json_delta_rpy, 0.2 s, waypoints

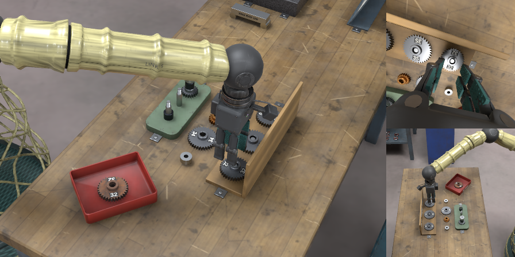R 934 19 79, -1 -1 -100, 1 -100 1, 38. Base. Camera 1271 -795 1042, -33 61 -72, 87 49 2

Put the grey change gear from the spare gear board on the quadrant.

{"arm": {"position": {"x": 10.4, "y": 1.0, "z": -2.9}, "rotation": {"roll": 0.1, "pitch": -0.6, "yaw": 0.1}}}
